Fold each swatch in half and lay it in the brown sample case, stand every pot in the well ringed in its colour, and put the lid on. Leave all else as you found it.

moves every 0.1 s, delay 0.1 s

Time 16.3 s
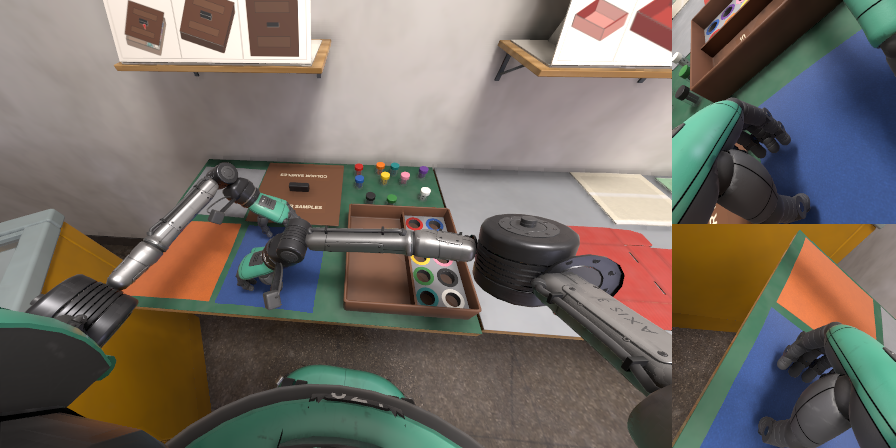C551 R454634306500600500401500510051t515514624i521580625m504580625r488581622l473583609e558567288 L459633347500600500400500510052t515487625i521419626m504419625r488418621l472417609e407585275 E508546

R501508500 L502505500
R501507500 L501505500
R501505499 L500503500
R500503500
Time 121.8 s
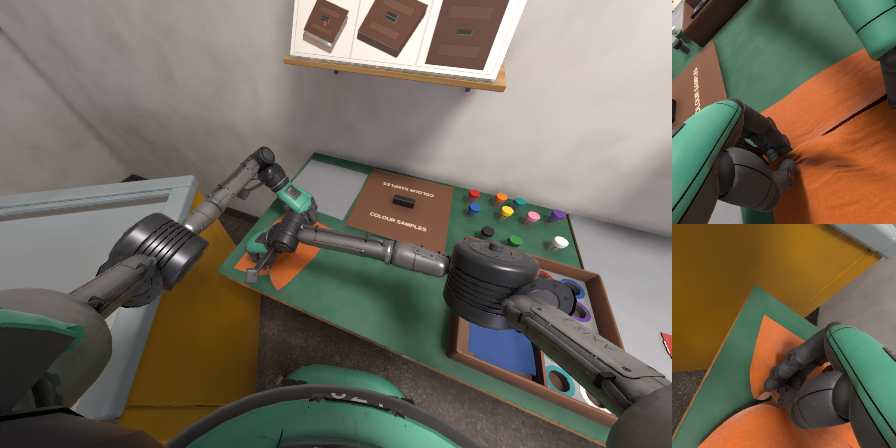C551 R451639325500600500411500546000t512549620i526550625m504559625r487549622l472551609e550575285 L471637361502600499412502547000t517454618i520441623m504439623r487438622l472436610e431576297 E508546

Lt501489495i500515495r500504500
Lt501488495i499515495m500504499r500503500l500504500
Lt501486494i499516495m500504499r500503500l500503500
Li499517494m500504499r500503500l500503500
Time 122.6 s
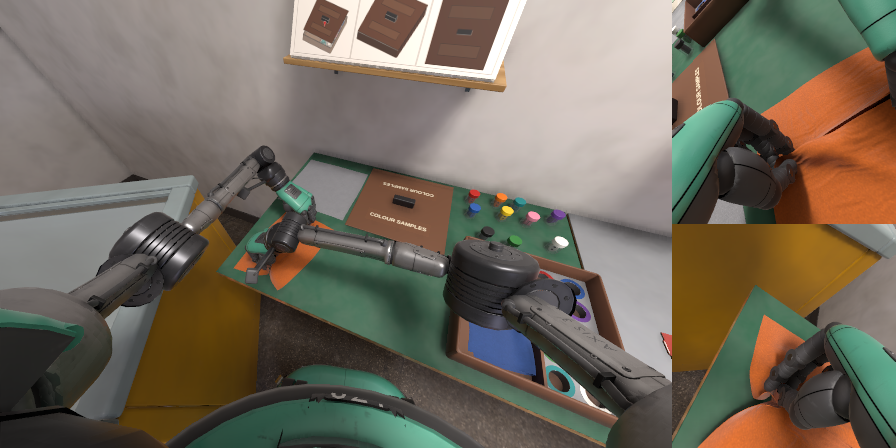C551 R451639325500600500411500546000t512549620i526550625m504559625r487549622l472551609e549575284 L472636361502600500412502547000t518454620i522443626m504446623r487447621l472445610e432576297 E508546

Rt505515493 L498506500t501486494
R501503501i493489495r500499500l500499500 L497505500
L497504500i499518494r500501500
R502502502t505514494i494488495 Lm501503500l500501500
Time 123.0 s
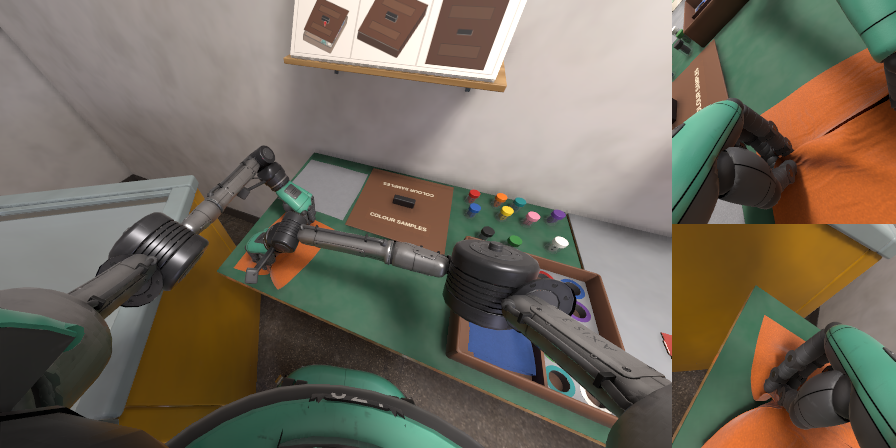C551 R451639325500600500411500546000t512549620i525549625m503558625r487549622l472551609e549575285 L472636361502600499412502547000t517454620i521443626m504447623r487449621l473447610e431576297 E508546

Ri495487494 L498504500r500501500
R502501502i496486494r501498499 L498503499m501504499r500501500l500502500
R501501501i499484493l501499500 Lt500484493i497519492r500502500
Rm502490496 L497502499
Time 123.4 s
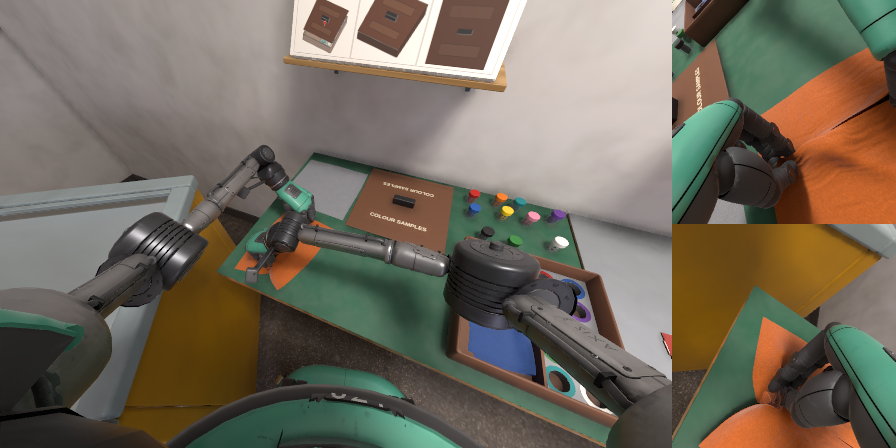C551 R451639325500600500411500546000t508549620i518552626m503559626r487550623l472550609e550574284 L472636361502600500412502547000t518455621i522443627m505447624r487450621l473449610e431576297 E508546

R501500501 L498501500
R501497501r500499500 L500498501i502519493
R501493501 L500494501
R500490500 L500490500t501484493
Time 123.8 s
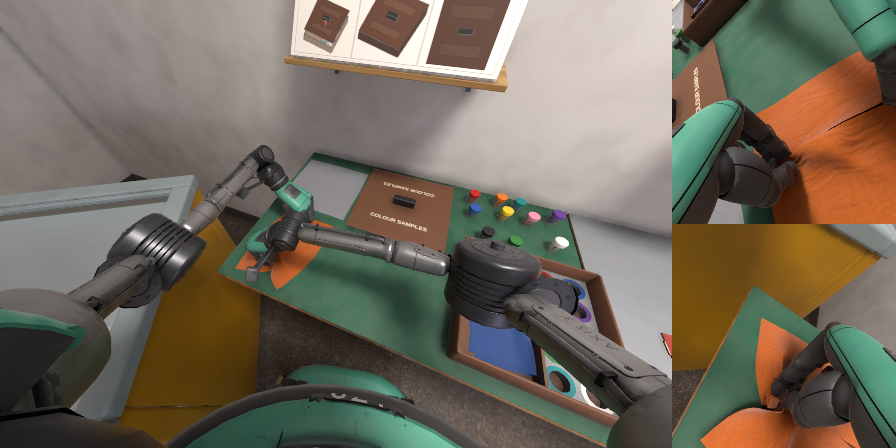C551 R452638325501600500411500546000t506549620i517551625m504559626r488548622l473549609e550574284 L471636361501600499412501547000t517455621i518443627m505448624r487452621l473449610e431576297 E508546

R500488499 L500488499m500503499l500501500
R500487499 L500487499
R500486500i501495498 L500487500r500501500
R500485500 L501486501i496520492
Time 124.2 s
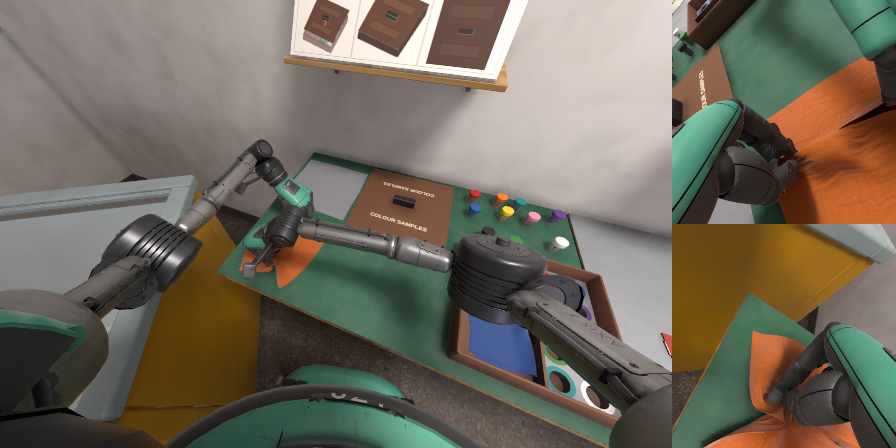C551 R452634325500600500411500546000t508552619i519539621m505558626r488547622l473549609e551573285 L471632361501600500412501547000t519454621i523443627m505449623r487452621l473450610e429576296 E508546

R500485500 L500485501m500502499
R500484499 L500483500
R501483499500499500500 L500483499500499500500m500502499
R501482498e505491505 L501483499500498500500t501483492
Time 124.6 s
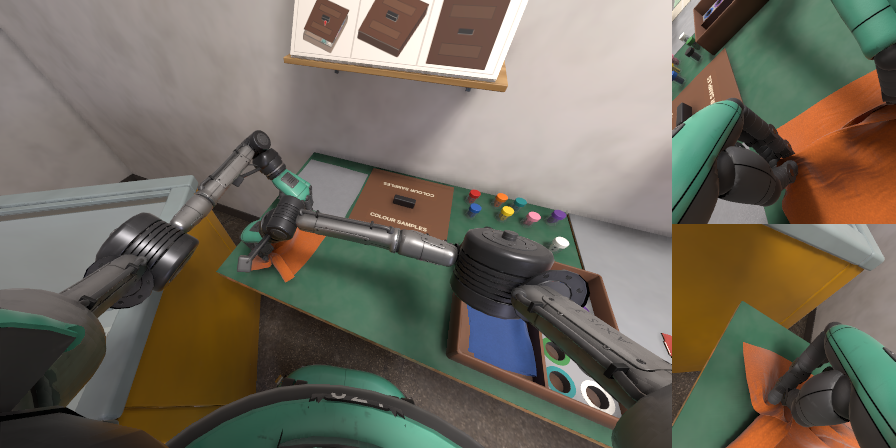C551 R452628325500600500411500546000t508552619i519540621m505558626r488547622l473549609e552571286 L471626361501600499412501547000t517454622i520443627m504450623r487453621l473450610e428575296 E508546

R503483498500498500500e506491505 L502483499
R503482498e506492504 L503483499500498500500
R504482497500498500500e507493503 L503482499
R505482497500498500500 L504483498500498500500
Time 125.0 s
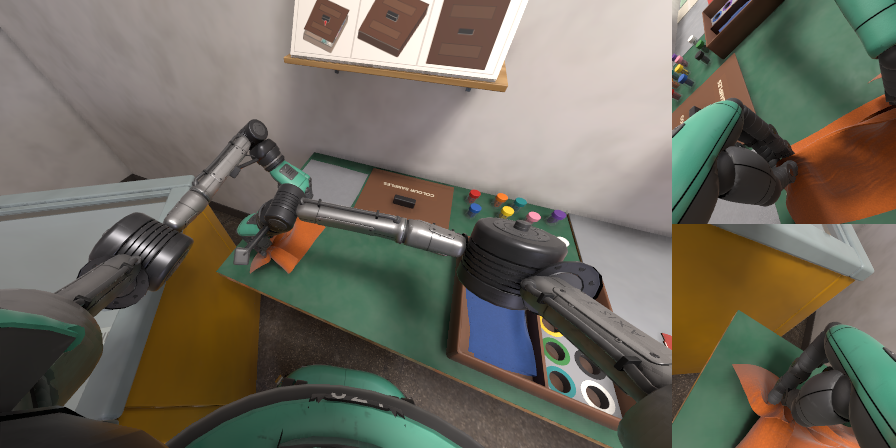C551 R452620324500600500410500545000t508552619i519540621m505558626r488547622l473549609e555568288 L472619360501600500411501545000t517454621i520443627m504450623r487453621l473450610e426575296 E508546

R506483496 L504482497
R507484495499498500500 L504483497500498500500
R507484495 L505484497
R507484495500498500500 L505485497500499500500
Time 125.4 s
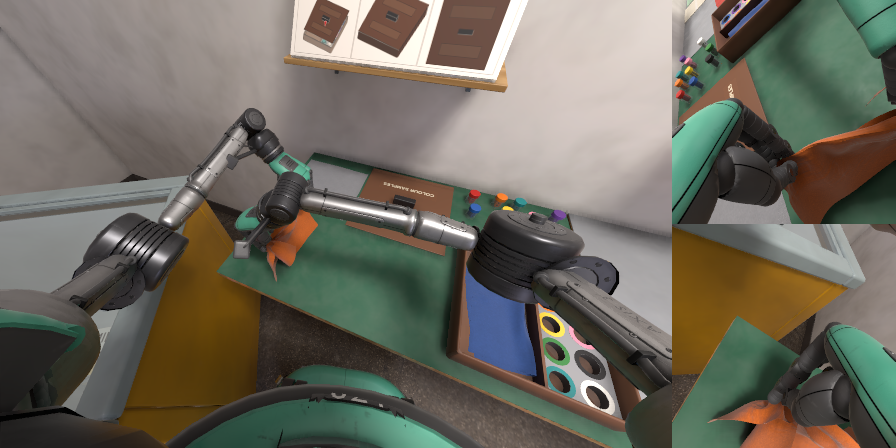C551 R455613322500600500409500542000t508552619i519540621m505558626r488547622l473549609e559565290 L473611359501600500409501542000t517454621i520443627m504450623r487453621l473450610e424574296 E508546

R507485495 L505485497500499500500
R507487496500499500500 L505486497500498500500
R507488495 L505487497
R506489495500499500500 L504489497
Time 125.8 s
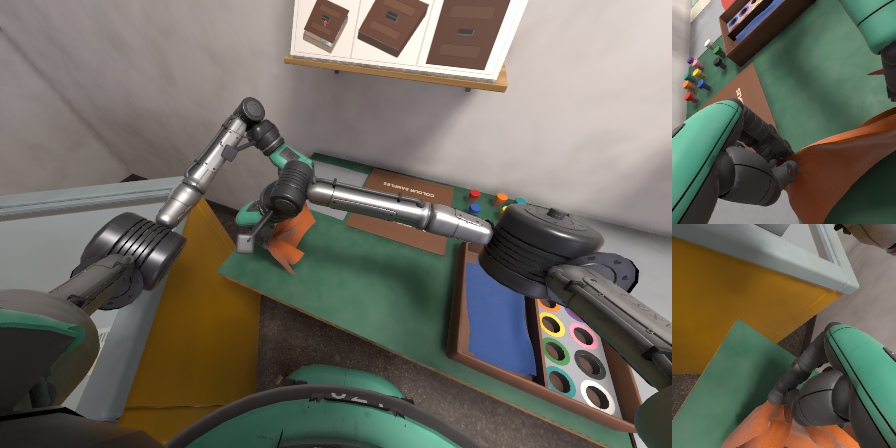C551 R458608321500600500409500541000t508552619i519540621m505558626r488547622l473549609e561563290 L475606358501600500409500541000t517454621i520443627m504450623r487453621l473450610e424574296 E508546

R506490496500498500500 L504489497500499500500
R505491496 L504491497
R505493497 L503492498500499500500
R503496498 L502496499
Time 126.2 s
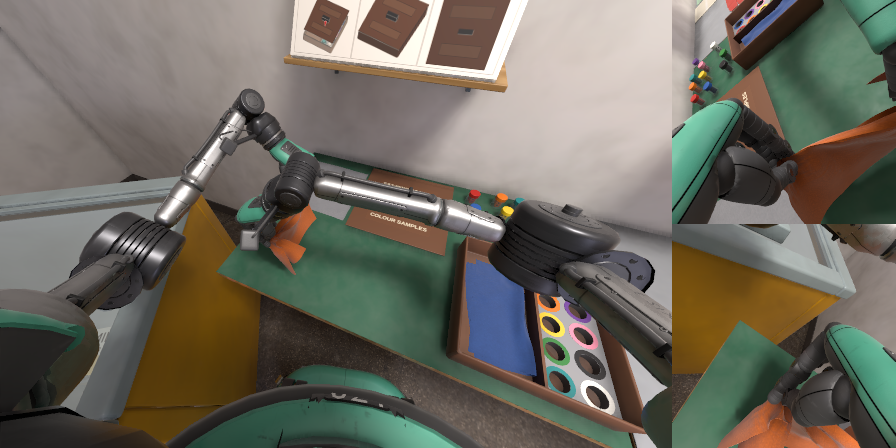C551 R460603319500600500408500539000t508552619i519540621m505558626r488547622l473549609e565562290 L477601357500600500408500539000t517454621i519443627m504450623r487453621l473450610e424574296 E508546

hold
hold
hold
hold
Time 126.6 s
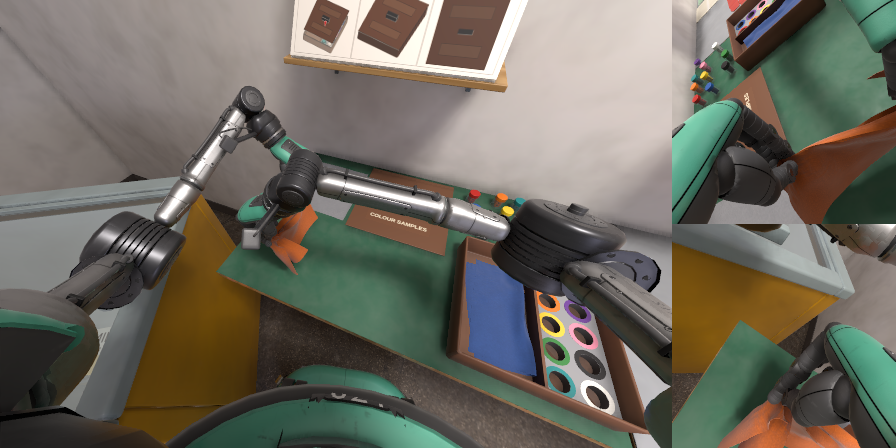C551 R461602319500600500408500539000t508552619i519540621m505558626r488547622l473549609e565562290 L477600357500600500408500539000t517454621i519443627m504450623r487453621l473450610e424574296 E508546

hold
hold
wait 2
B499498498
B497491488
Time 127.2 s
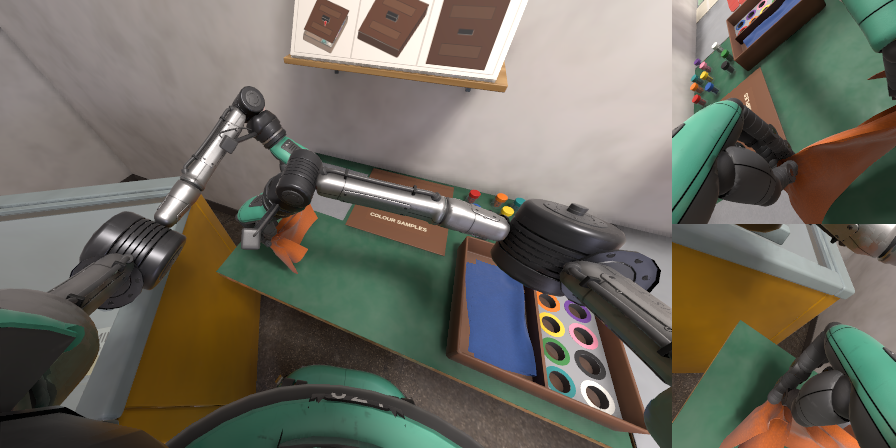C551 R461602319500600500408500539000t508552619i519540621m505558626r488547622l473549609e565562290 L477600357500600500408500539000t517454621i519443627m504450623r487453621l473450610e424574296 E508546

B494479473
B490466457
B486456445
B484451438
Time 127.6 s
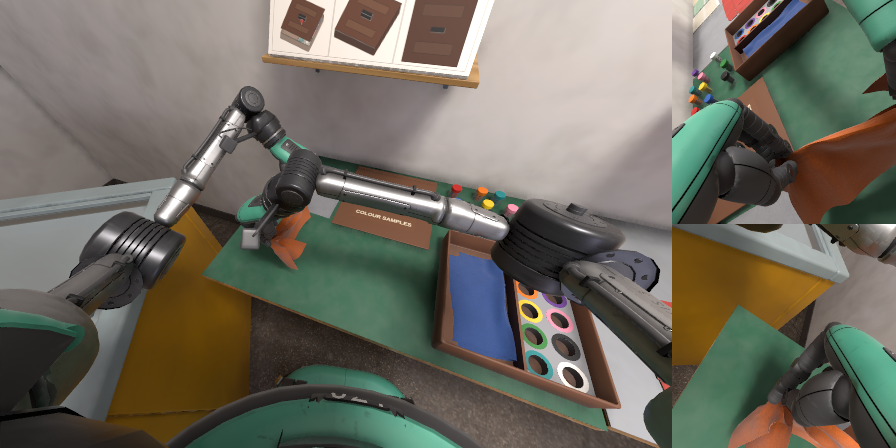C551 R461603318501600500408501539000t508552619i519540621m505558626r488547622l473549609e570562287 L478601357501600500408501539000t517454622i519443627m504450623r487453621l473450610e429574296 E508546

B484451437
B485455442
B487462450
B490472463
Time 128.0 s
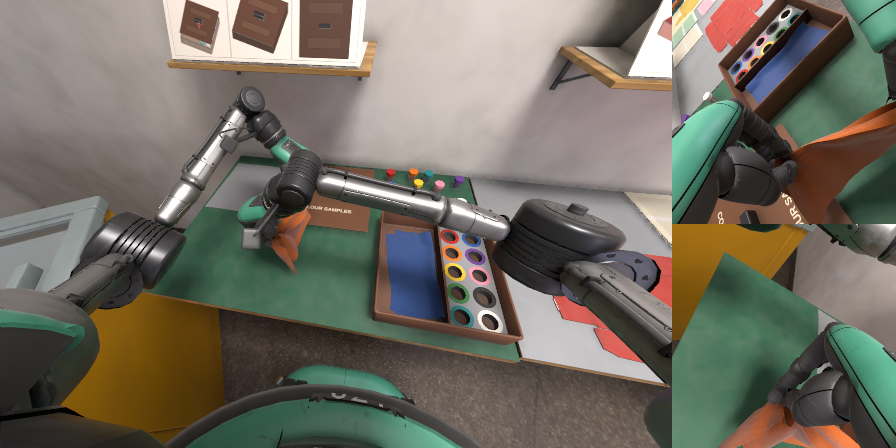C551 R461602319500600500408500539000t508552619i519540621m505558626r488547622l473549609e567562288 L477600357500600500408500539000t517454622i519443627m504450623r487453621l473450610e426574297 E508546

B495484478
hold
hold
L496501502
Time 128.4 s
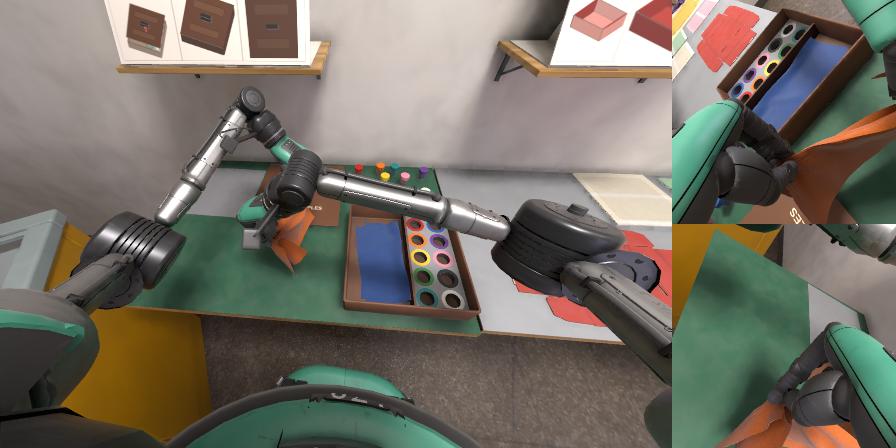C551 R460602319499600500408499539000t508552619i519540621m505558626r488547622l473549609e564562291 L477600357500600501408500539000t517454622i519443627m504450623r487453621l473450610e423574297 E508546

hold
hold
hold
hold
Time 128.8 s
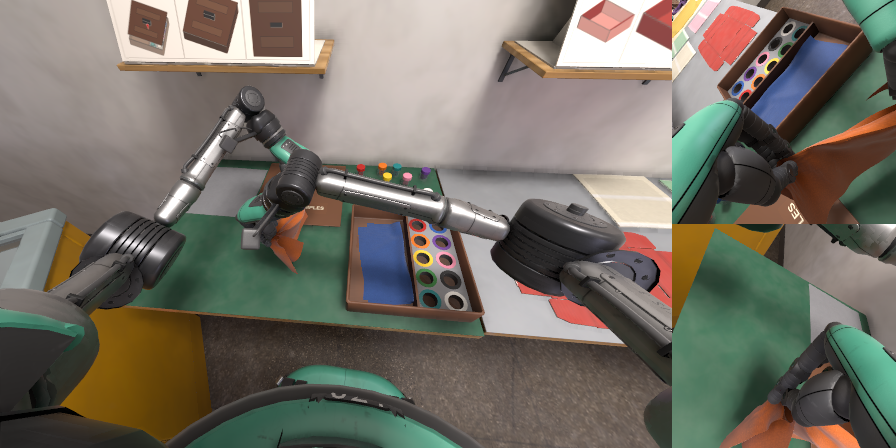C551 R461602319500600500408500539000t508552619i519540621m505558626r488547622l473549609e565562290 L477600357500600500408500539000t517454622i519443627m504450623r487453621l473450610e424574296 E508546

hold
hold
hold
hold
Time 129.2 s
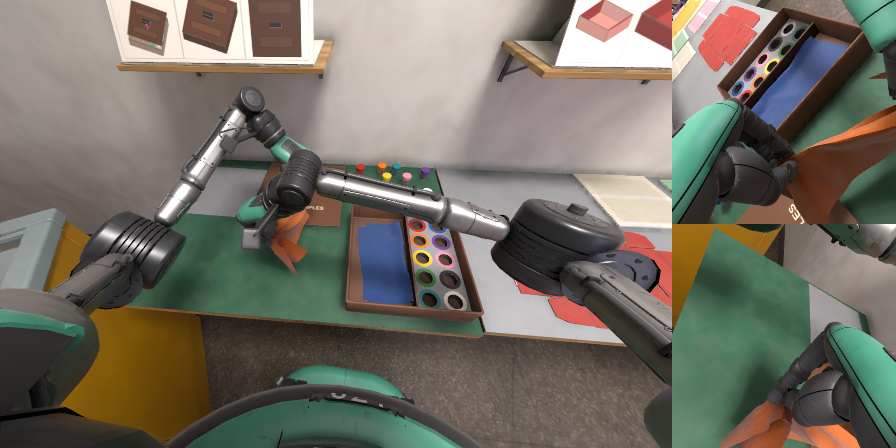C551 R461603319500600500408500539000t508552619i519540621m505558626r488547622l473549609e565562290 L477600357500600500408500539000t517454622i519443627m504450623r487453621l473450610e424574296 E508546

hold
hold
R505500496500498500500 L501500497500499500500t501484492
R511500492500497500500t509510496i501497498 L503500494500497500500t501485494i500519493
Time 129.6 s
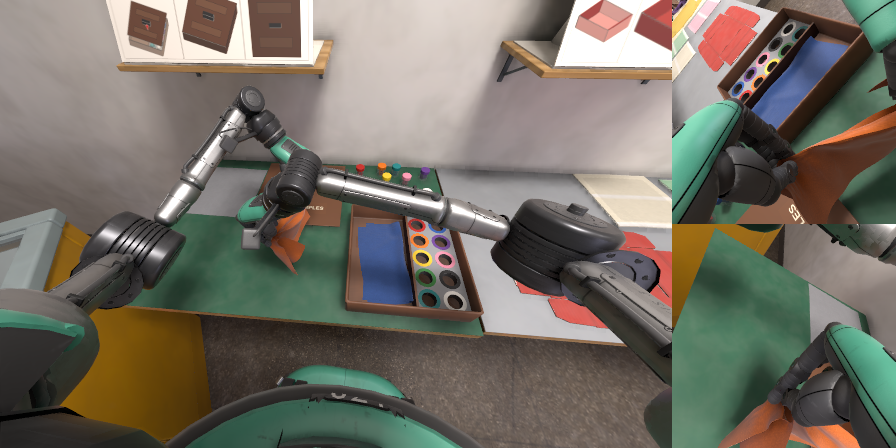C551 R461602319500600500408500539000t508552619i519540621m505558626r488547622l473549609e565562290 L477600357500600500408500539000t517454622i519443627m504450623r487453621l473450610e424574296 E508546

R515500489500496500500t508509497m500491496 L504499491500496500500t500486494m500501500
R516500488500496500500i501497499 L504499491500495500500t500487494
R515500488500495500500t508508497i500499500 L503500491500495500500t500487494l500501500
R514500488500494500500m500491496 L503501491500495500500
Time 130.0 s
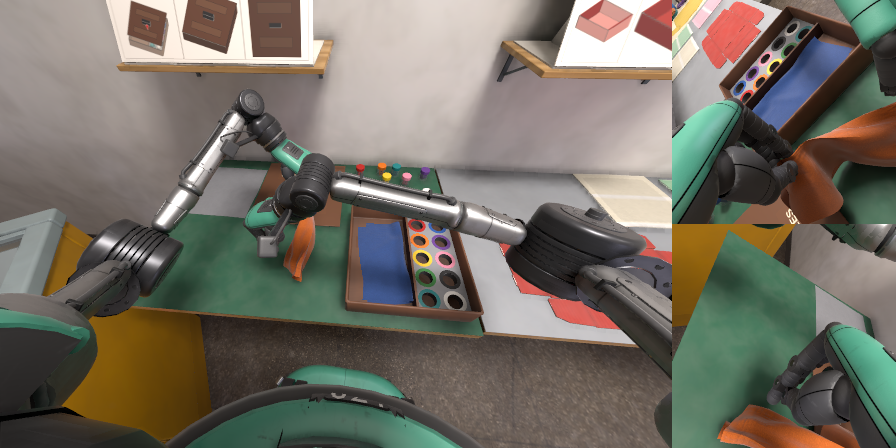C551 R466603315500600500406500534000t509552619i520539621m504558627r488547622l473549609e571562289 L478600354500600500406500534000t517454622i520442627m504450623r487453621l473450610e422576294 E508546

R514501488500494500500i499500500m500490496r500504500l500503500 L503501490500494500500
R513501488500494500500i499499499l500504500 L502501490499494500500t500487495
R512501488500493500500r500503500 L502501491500493500500
R510502489500493500500t507505498i500500499m500492496 L501501492500493500500i500518494
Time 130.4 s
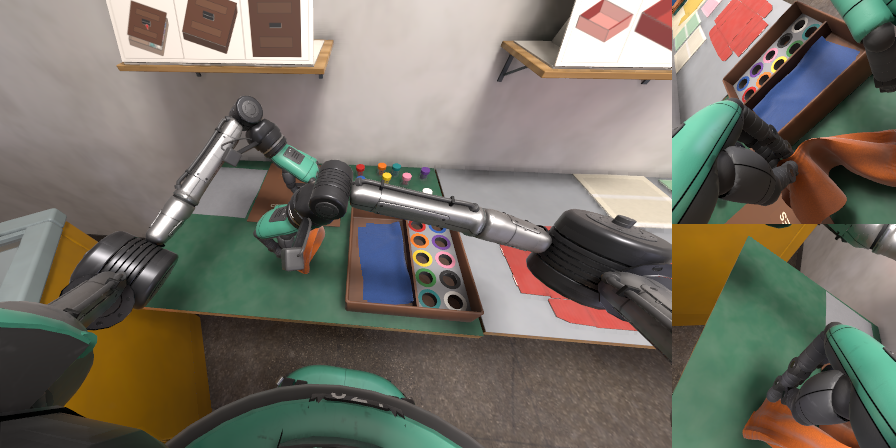C551 R472603310499600501404499526000t509552620i520542622m504558627r488550622l473551609e577563286 L480601350500600500404500527000t517455622i520443627m504450623r487453621l473451610e420579290 E508546

R508503491499493499500t506498503i501505501m500495498 L501502493500493500500i500519493
R506503492499492499500t506494504i502507501m500496498 L500502494500493500500m500502499
R504503494500492500500t506495504i502507501 L500503495500492500500
R502505496500493500500t505495503i502506501 L499504497500492500500
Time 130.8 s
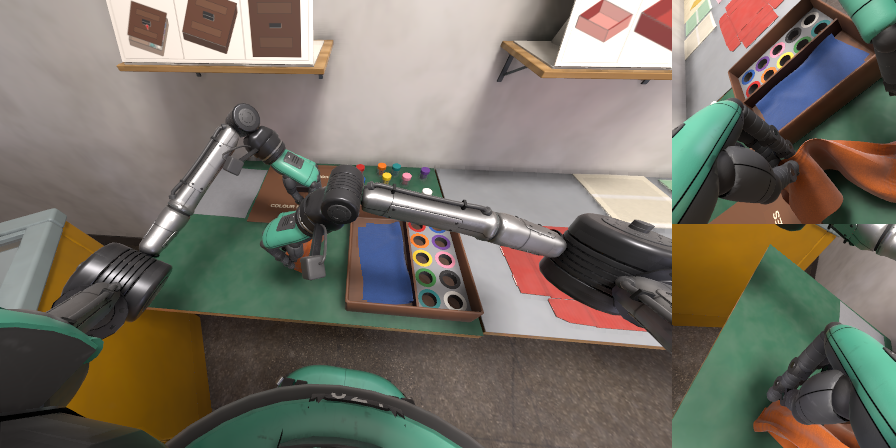C551 R476604306500600500401500515000t509549622i520543622m503558627r488551622l473553609e581563285 L480602347500600500401500515000t518455622i522443627m504450623r487453621l473451610e417582286 E508546

R498509498500495500500t504497502m500495498 L497509498500495500500
R494514500 L494514500500498500500
R489519501500499500500 L489520501
R485521502 L484522501
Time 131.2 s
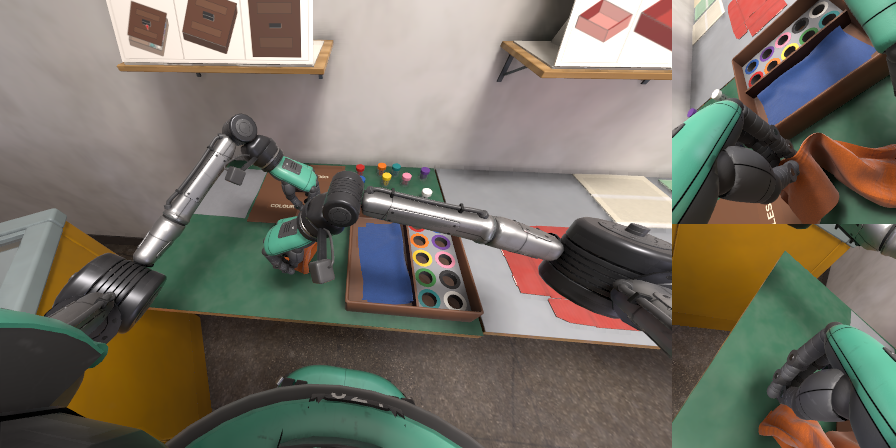C551 R475608305500600500400500509000t510549623i521545622m503557627r488551622l473553609e580565285 L479605346500600500400500509000t518455622i522443627m504450623r487453621l473451610e415584283 E508546

R482519501t503496501m501496498 L481519501
R480515501i501504501 L480514501
R479511501e480502505 L479512501
R478511502 L478511502
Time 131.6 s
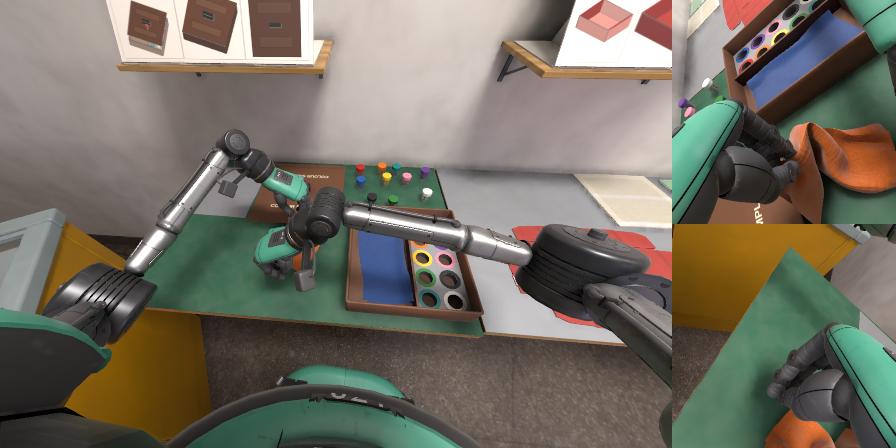C551 R468615306500600500400500508000t510549622i522545622m503557627r488551622l473553609e573568285 L472613347500600500400500509000t518455622i522443627m504450623r487453621l473451610e412584280 E508546

R478510502500500500500 L478511502500500501500
R479511501i501504502 L478511502
R481512501 L480511501
R482513501 L482512501
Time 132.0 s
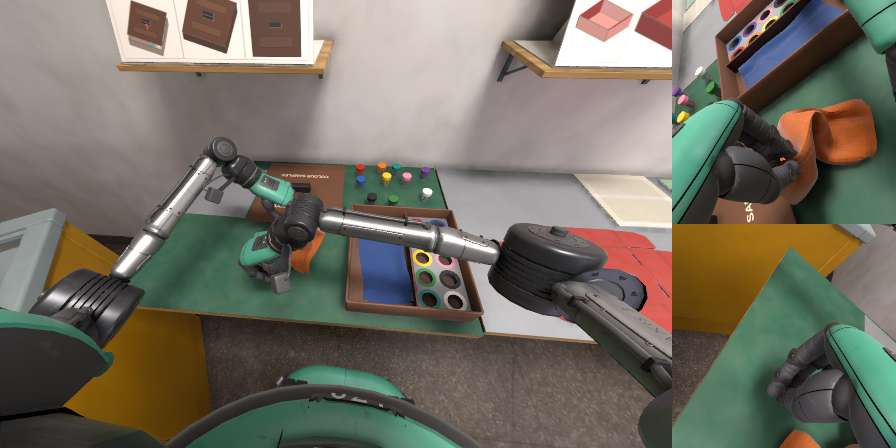C551 R458621306500600500400500508000t510548622i522547623m504557627r488551622l473553609e562570286 L462618348500600500400500509000t518455622i522443627m504450623r487453621l473451610e408584277 E508546

R483512502t502497501i501503501 L483513501
R484512501 L484513501
R485513501t502497501 L485512501
R486512501i501502501 L486512501
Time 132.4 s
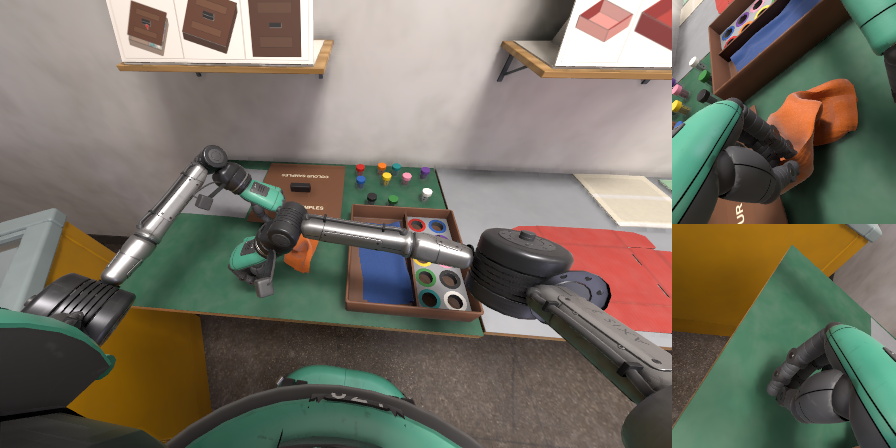C551 R451626307500600500400500508000t510547622i523548623m504557627r488551622l473553609e555572286 L455624348500600500400500509000t518455622i522443627m504450623r487453621l473451610e406584275 E508546

R487511501 L487511500
R488510501 L488510500
R488509500 L488509501
R489508501m500497499 L489509501
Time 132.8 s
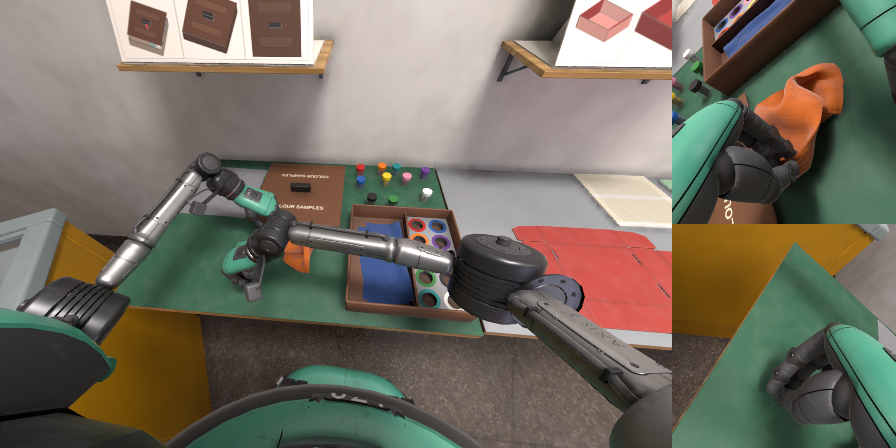C551 R446630307500600500400500508000t511546623i523548623m504556626r488551622l473553609e551573285 L451628349500600500400500509000t518455622i522443627m504450623r487453621l473451610e405584274 E508546

R491507501t502499501 L490508501
R492506501 L491506500
R495504500 L495503500
hold
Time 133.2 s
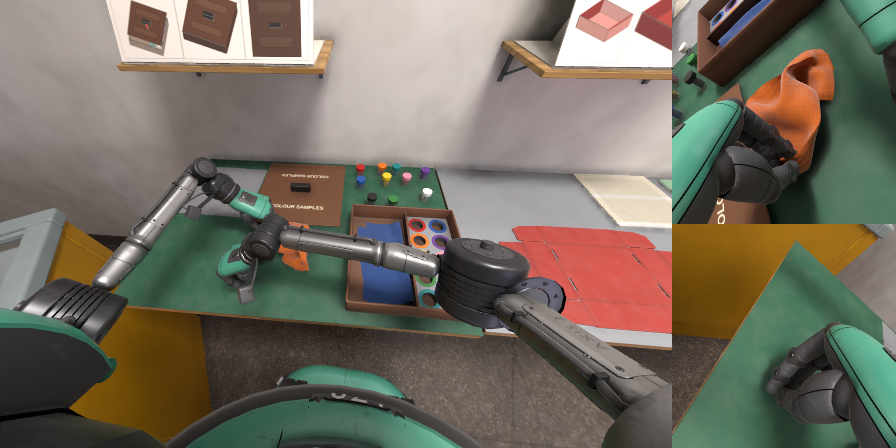C551 R442633308500600500400500508000t511546623i523549623m503555627r488551622l473553609e546574284 L446631349500600500400500509000t518455622i522443627m504450623r487453621l473451610e405584274 E508546

Rm501497498
hold
L500500500
hold
R501496499500501500500m500497499
R503490497500502500500t502496501i500503501m500499499r500503500l500503500
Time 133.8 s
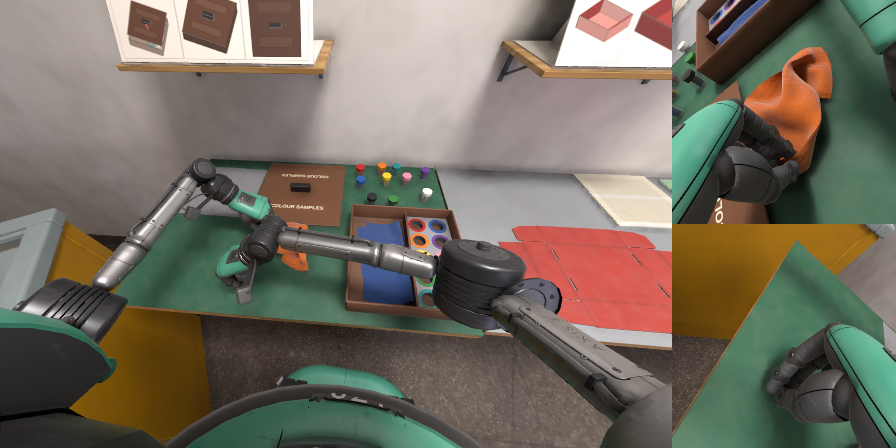C551 R442634308500600500400500508000t511546624i523549624m504555626r488551622l473553609e545574284 L446631349500600500400500509000t518455622i522443627m504450623r487453621l473451610e405584274 E508546

R504484495500503500500t502491502i500508501m500502499r500507500l500506500
R506480493500503500500t502489502i501510501m500503499r500508500
R507479493500504500500t501493501i500506501r500505500l500505500
R509480492500504500500t501494499i499505500m500504500r500504500l500505500e514493505
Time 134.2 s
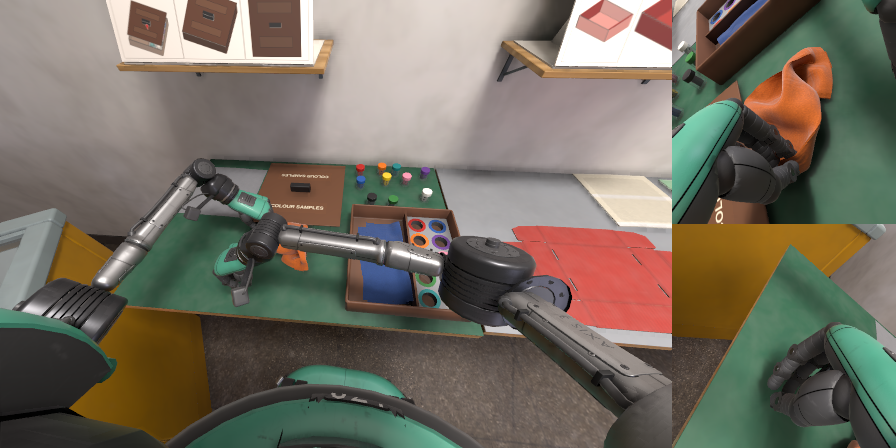C551 R444627306500600500401500512005t513537625i524557624m504557625r488558622l473559609e550573285 L446631349500600500400500509000t518455622i522443627m504450623r487453621l473451610e405584274 E508546

R511482491499505500500t501497499i499503500
R513486491499506500500t501496499i498505500m500504500r500504500l500505500
R515488491500507500500t500497500m500503500
R518490490500507500500t500496500i499504500m500504500r500504500l500504500
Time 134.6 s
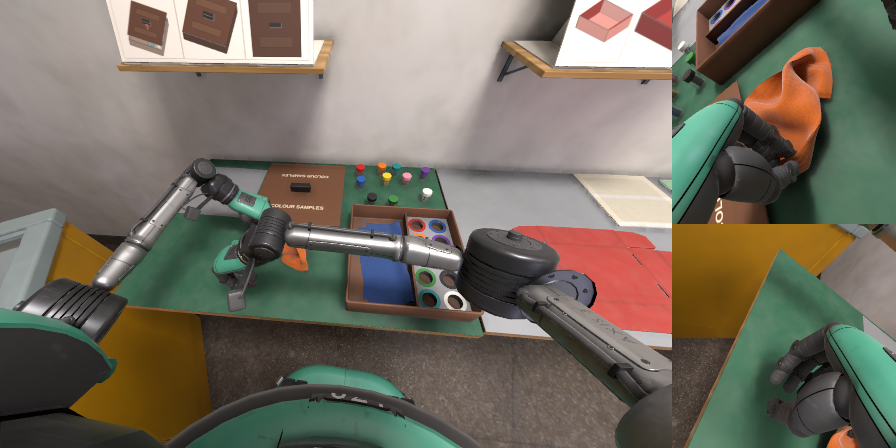C551 R448621303499600500402500519013t514533624i522561625m504561625r488561622l473563609e555571286 L446631349500600500400500509000t518455622i522443627m504450623r487453621l473451610e405584274 E508546

R521490489500508500500t501495500i499504500m500505500r500505500l500504500
R523490490500508499500
R525490490500508499500t501496500i500504501m500504500r500504500l500504500
R527491490499508500500t500497500m500503500r500503500
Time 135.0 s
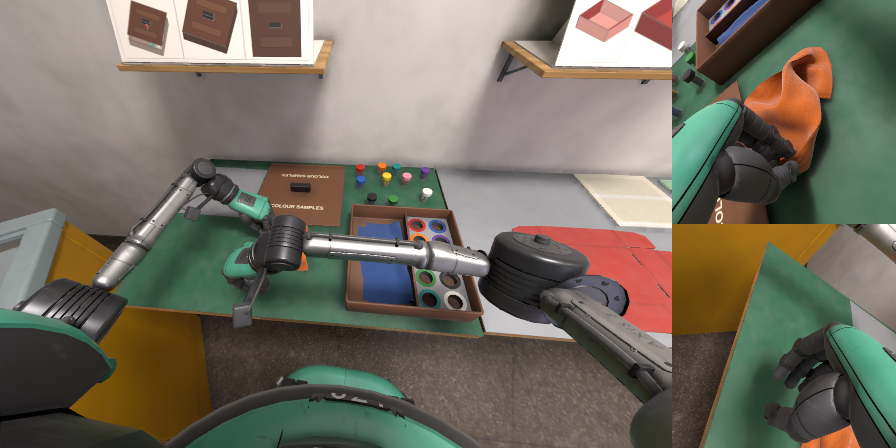C551 R457616298500600500405500531024t515527624i521566625m504567625r488567622l473569609e566572285 L446631349500600500400500509000t518455622i522443627m504450623r487453621l473451610e405584274 E508546

R529493489499508500500t500496500i500504500m500504500r500504500l500504500
R530494490500508499500i500503500l500503500
R531495490500508499500t500496500i500504500m500504500r500504500l500504500
R531496490500508500500t500497500l500503500e529497490
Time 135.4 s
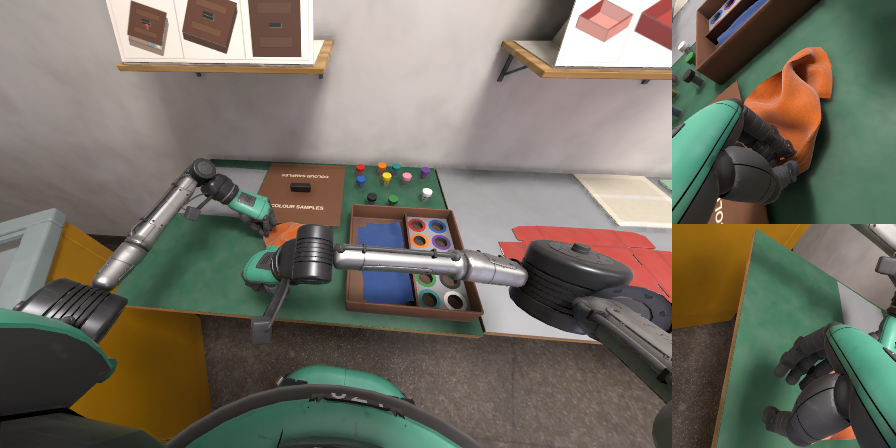C551 R467613294500600500409500541031t515524624i521570625m504570625r488571622l473572609e574573282 L446631349500600500400500509000t518455622i522443627m504450623r487453621l473451610e405584274 E508546

R532497491500507500500t500496500i500504500m500504500r500504500l500504500e529496489
R531497492500506499500
R530498493499506499500t500496500i500504500m500504500r500504500l500504500
R528498493499506500500
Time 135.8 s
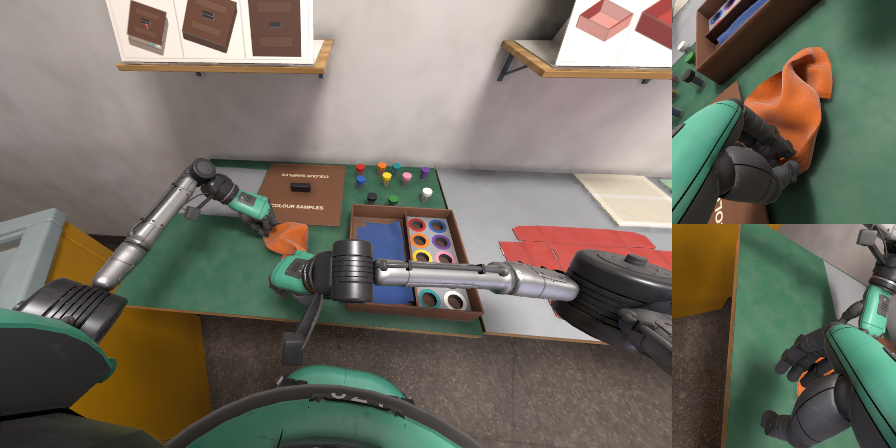C551 R480612291499600500413499550040t515520624i521574625m504575625r488575622l473577609e587572277 L446631349500600500400500509000t518455622i522443627m504450623r487453621l473451610e404584274 E508546

R526499493500505500500t500495500i500504500m500504500r500504500l500504500
R523500494500504499500
R517500497500503499500
R508500499
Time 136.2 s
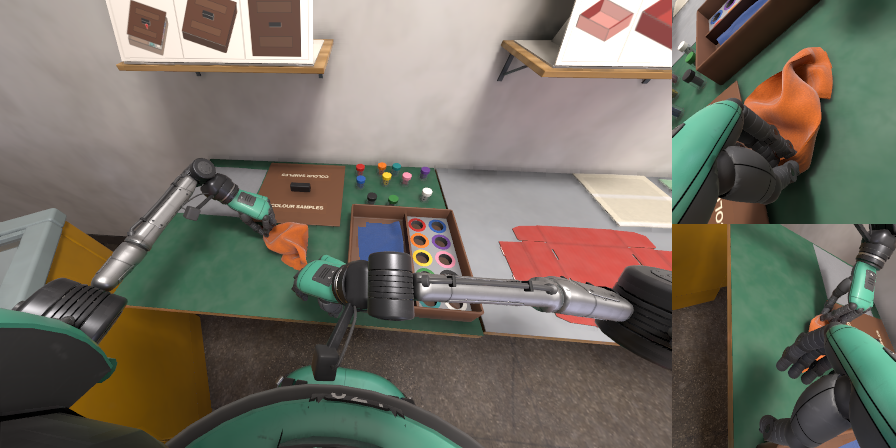C551 R491611288500600500417500556049t515515624i521579625m504579625r488579622l472581609e596571271 L446631349500600500400500509000t518455622i522443627m504450623r487453621l473451610e404584274 E508546

hold
hold
L501495499
L503489498
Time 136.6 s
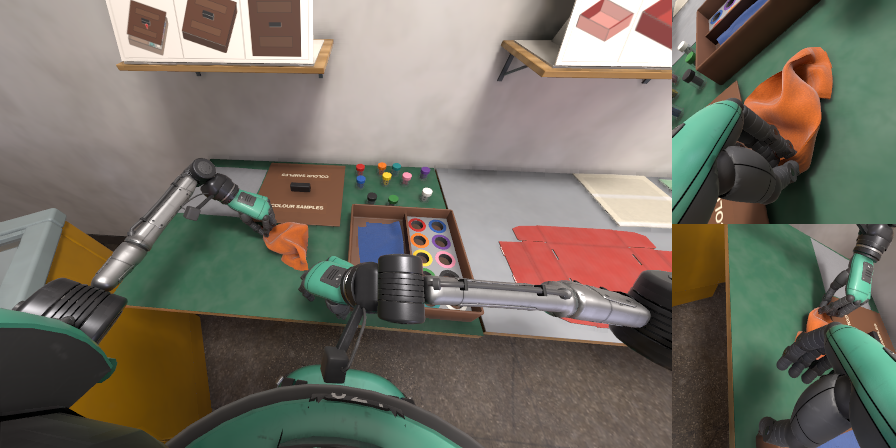C551 R493611288500600500418500557050t515514624i521579625m504579625r488580622l472582609e598570269 L446631349500600500400500509000t518455622i522443627m504450623r487453621l473451610e404584274 E508546

L504485497
L504484497
L504483497
L505481497
